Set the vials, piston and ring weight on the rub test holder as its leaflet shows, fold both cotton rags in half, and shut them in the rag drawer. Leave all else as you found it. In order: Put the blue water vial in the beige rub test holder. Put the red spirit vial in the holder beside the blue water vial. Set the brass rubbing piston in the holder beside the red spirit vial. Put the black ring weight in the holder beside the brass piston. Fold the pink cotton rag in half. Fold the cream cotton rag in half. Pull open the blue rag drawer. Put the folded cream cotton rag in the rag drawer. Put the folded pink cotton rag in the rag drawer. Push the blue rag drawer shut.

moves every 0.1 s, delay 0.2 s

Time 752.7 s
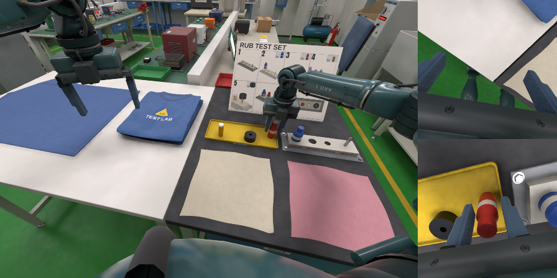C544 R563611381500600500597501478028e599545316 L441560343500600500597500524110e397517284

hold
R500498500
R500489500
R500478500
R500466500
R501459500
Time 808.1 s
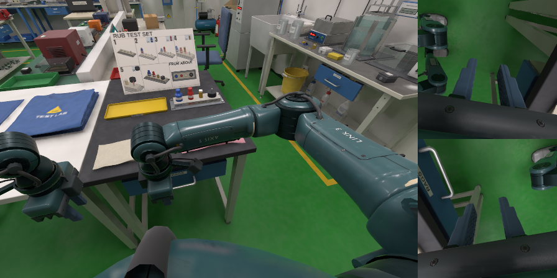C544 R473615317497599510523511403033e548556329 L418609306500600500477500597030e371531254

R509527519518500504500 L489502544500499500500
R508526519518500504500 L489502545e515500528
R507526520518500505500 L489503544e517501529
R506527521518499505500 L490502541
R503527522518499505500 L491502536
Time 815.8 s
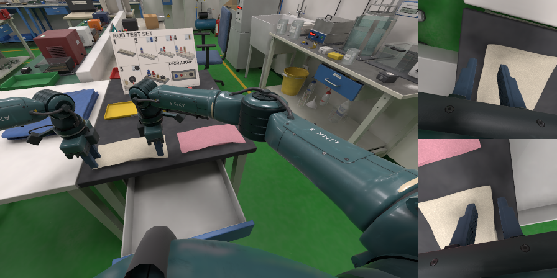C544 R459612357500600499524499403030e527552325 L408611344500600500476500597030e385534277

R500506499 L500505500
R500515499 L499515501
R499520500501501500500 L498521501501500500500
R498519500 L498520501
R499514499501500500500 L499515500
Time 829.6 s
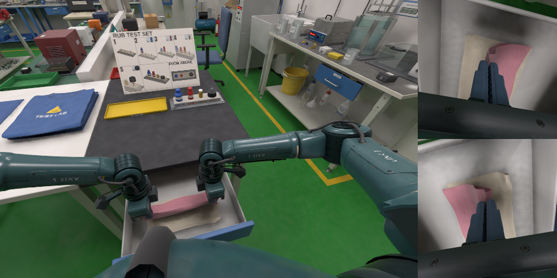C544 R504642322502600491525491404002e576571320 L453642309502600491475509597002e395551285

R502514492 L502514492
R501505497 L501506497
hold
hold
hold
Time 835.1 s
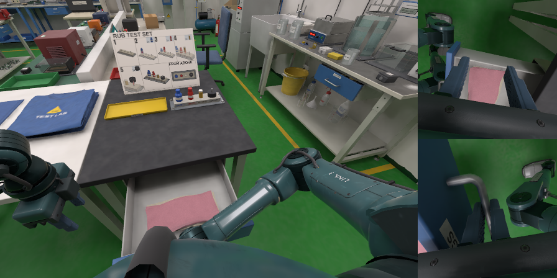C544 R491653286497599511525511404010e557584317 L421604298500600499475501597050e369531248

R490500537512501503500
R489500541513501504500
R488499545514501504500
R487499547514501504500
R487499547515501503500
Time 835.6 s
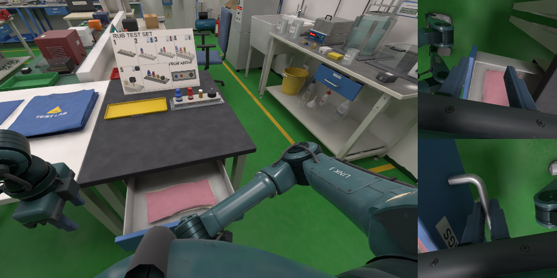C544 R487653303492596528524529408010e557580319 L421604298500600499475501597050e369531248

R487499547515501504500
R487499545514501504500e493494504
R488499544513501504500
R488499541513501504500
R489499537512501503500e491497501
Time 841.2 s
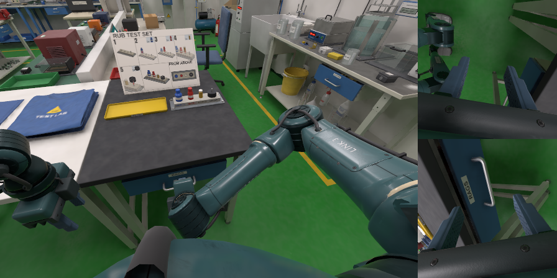C544 R481624324483575564517567427070e552562327 L421604298500600499475501597050e369530249

hold
hold
hold
hold
hold
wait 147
done
